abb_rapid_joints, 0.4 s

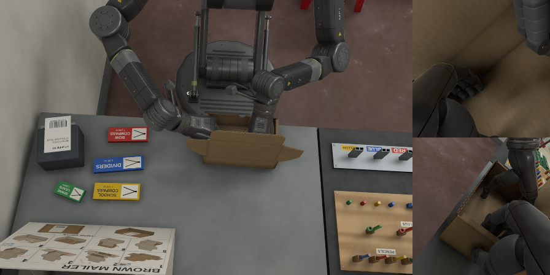R joints 79 33 -80 70 117 -67 -67, 538 -100 790, -6 11 -99, -7 99 11, 4, tips 17 39 121, 23 58 124, 4 57 123, -13 56 120, -28 59 109. L joints 50 14 -48 95 16 -86 44, 558 42 767, 1 0 -100, -100 10 -1, 70, tips 14 -4 124, 21 -88 125, 4 -88 125, -12 -90 122, -27 -91 108. Torso joints 210. Base. Camera 1062 -106 1920, -41 1 -91, -4 100 3
T_ROB_R: MoveAbsJ [79.3,33.2,-79.6,70.4,116.7,-67.1,-66.8], vmax, fine, tool0;
T_ROB_R: g_MoveTo 3.5;
T_ROB_R: Set_thumb [16.8,39.1,121.4];
T_ROB_R: Set_index [22.7,57.8,124.2];
T_ROB_R: Set_middle [4.4,57.5,123.3];
T_ROB_R: Set_ring [-12.5,56.3,120.5];
T_ROB_R: Set_little [-28.0,59.2,108.9];
T_ROB_L: MoveAbsJ [50.3,14.4,-48.5,95.3,16.3,-86.0,43.7], vmax, fine, tool0;
T_ROB_L: g_MoveTo 69.5;
T_ROB_L: Set_thumb [14.3,-3.5,124.0];
T_ROB_L: Set_index [20.8,-88.4,125.1];
T_ROB_L: Set_middle [3.7,-87.7,124.6];
T_ROB_L: Set_ring [-12.2,-89.8,121.8];
T_ROB_L: Set_little [-27.3,-91.4,108.0];
Set_torso [210.1];
Set_base [0.0,0.0,0.0];

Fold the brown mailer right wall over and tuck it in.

T_ROB_R: MoveAbsJ [79.4,33.3,-79.6,71.2,116.8,-66.9,-66.5], vmax, fine, tool0;
T_ROB_R: g_MoveTo 0.3;
T_ROB_R: Set_thumb [18.7,49.4,118.3];
T_ROB_R: Set_index [20.4,49.1,121.3];
T_ROB_R: Set_middle [4.4,58.4,123.3];
T_ROB_R: Set_ring [-12.3,54.4,119.6];
T_ROB_R: Set_little [-27.9,59.7,108.9];
T_ROB_L: MoveAbsJ [54.2,14.5,-47.6,98.0,19.8,-91.8,43.6], vmax, fine, tool0;
T_ROB_L: g_MoveTo 81.5;
T_ROB_L: Set_thumb [15.3,0.5,125.0];
T_ROB_L: Set_index [20.8,-94.4,126.1];
T_ROB_L: Set_middle [3.7,-94.7,125.6];
T_ROB_L: Set_ring [-12.2,-94.9,121.7];
T_ROB_L: Set_little [-27.3,-96.7,105.9];
